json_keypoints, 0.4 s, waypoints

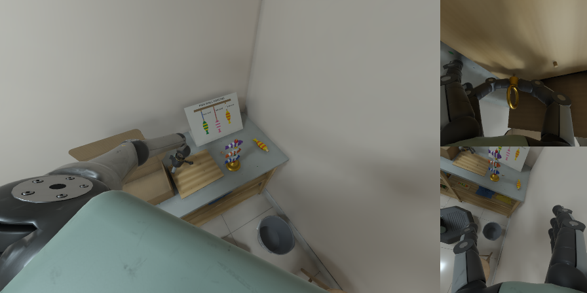R 414 -466 549, 50 58 -65, 87 -35 35, 126, tips 0 -75 145, 23 74 147, 0 74 147, -23 74 147. L 469 515 21, -12 46 -88, -96 -29 -3, 11, tips 0 15 129, 23 -88 139, 0 -13 130, -23 -85 143. Base. Head 23 52. Camera 123 28 887, 57 24 -78, 39 -92 0
{"right": {"points": [354.4, -535.3, 626.8, 350.4, -440.5, 523.2, 477.3, -492.0, 574.2], "thumb": [0.0, -75.3, 145.1], "index": [23.0, 73.6, 146.7], "middle": [0.0, 73.6, 146.7], "ring": [-23.0, 73.6, 146.7]}, "left": {"points": [483.3, 460.1, 126.4, 454.9, 510.7, 20.3, 484.1, 519.7, 21.1], "thumb": [0.0, 15.2, 128.5], "index": [23.0, -88.3, 139.4], "middle": [0.0, -13.1, 129.9], "ring": [-23.0, -84.7, 142.7]}, "base": [0.0, 0.0, 0.000], "head": [0.399, 0.901]}

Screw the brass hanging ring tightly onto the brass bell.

{"right": {"points": [353.7, -535.3, 627.0, 349.8, -440.5, 523.4, 476.6, -492.0, 574.4]}, "left": {"points": [487.6, 439.7, 174.5, 467.4, 493.4, 68.6, 487.0, 497.7, 69.0], "thumb": [0.0, 14.2, 127.5], "index": [23.0, -87.8, 139.5], "middle": [0.0, -11.1, 128.9], "ring": [-23.0, -94.3, 136.2]}, "base": [0.2, -0.1, 0.000], "head": [0.406, 0.897]}
